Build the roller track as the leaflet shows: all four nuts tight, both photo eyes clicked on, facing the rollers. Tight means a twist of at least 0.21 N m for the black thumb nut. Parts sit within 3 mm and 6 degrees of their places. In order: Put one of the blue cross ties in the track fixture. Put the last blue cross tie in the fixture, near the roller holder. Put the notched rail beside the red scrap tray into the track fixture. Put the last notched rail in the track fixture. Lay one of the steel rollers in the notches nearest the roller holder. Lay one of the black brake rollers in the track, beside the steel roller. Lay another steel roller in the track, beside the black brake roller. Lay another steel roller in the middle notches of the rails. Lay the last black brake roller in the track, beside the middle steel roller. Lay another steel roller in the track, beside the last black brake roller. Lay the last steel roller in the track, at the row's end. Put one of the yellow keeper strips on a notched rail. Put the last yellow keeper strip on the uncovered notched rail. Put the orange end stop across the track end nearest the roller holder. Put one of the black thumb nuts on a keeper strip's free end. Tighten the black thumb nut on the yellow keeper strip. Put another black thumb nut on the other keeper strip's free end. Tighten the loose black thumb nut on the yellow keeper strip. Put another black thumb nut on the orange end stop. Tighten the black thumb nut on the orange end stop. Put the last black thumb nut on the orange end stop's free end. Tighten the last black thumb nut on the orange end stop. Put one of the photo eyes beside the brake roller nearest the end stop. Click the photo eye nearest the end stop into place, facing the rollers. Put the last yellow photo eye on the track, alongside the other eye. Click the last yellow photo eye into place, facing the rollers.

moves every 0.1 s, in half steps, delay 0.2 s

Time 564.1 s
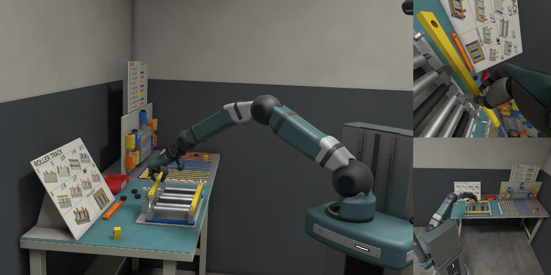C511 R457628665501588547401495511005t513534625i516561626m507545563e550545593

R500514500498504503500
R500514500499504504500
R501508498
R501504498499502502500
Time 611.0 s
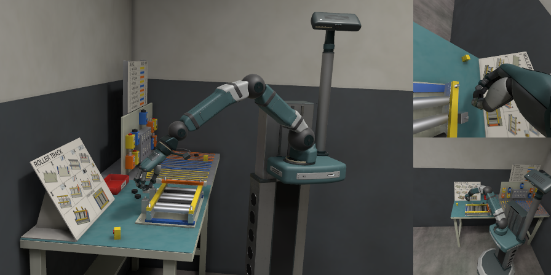C511 R450626632481596519430500429020t515527624i523561626m507563625e548532680

R507536488
hold
hold
hold
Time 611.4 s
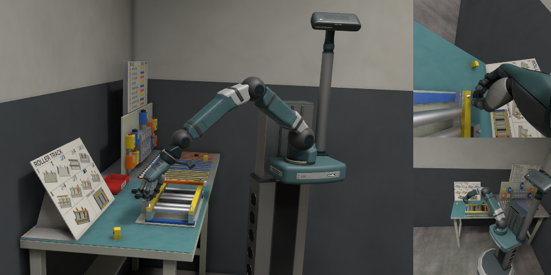C511 R454632626480596518432500426020t515527624i523561626m507563625e548534676

R500500500
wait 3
R500502500
R500506500498502499500
R500510500
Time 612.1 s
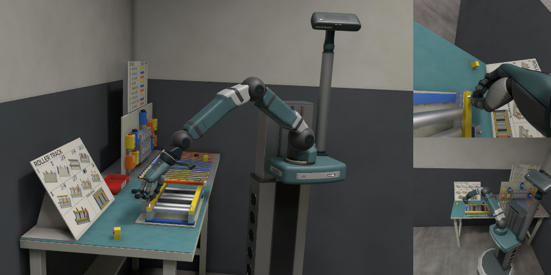C511 R454632626480596518432500426020t515527624i523561626m507563625e548535675

R500514500
R501514498
R501512498
R500510500
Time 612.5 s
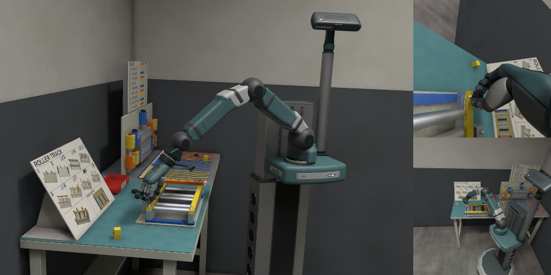C511 R454634626481597517432500427020t515527624i523561626m507563625e547535675

R500510500
R500508500
R500506500
hold
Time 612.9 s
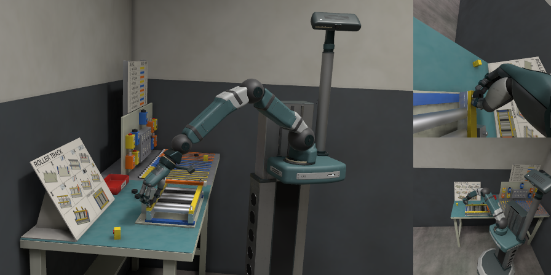C511 R454637626481597517432499427020t515528624i523561626m507563625e546537675

hold
hold
R500502500497504498500t500504499i500498499m500498499
R499502502494510495500t500501500i500500501m500500501
R498502503491516493500t500498500i500502500m500502500
